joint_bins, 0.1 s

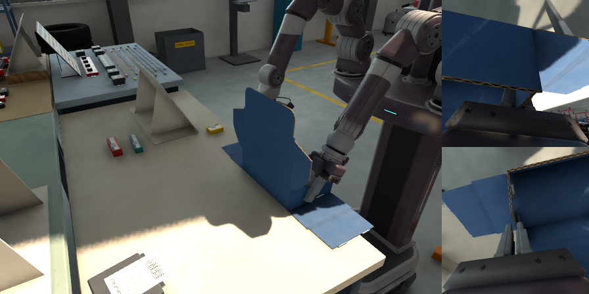R joints -7 35 21 96 8 15 -1, 510 -128 880, 23 6 -97, -2 100 6, 10. L joints -12 11 80 64 -131 9 142, 506 124 826, 53 1 -85, -2 100 0, 7. Torso joints 705. Base. Camera 1014 622 1404, -37 -77 -52, -89 45 -3

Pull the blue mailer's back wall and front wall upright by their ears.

146 120 145 117 175 144 71 16 128 128 128 128 128 128 128 11 128 128 128 128
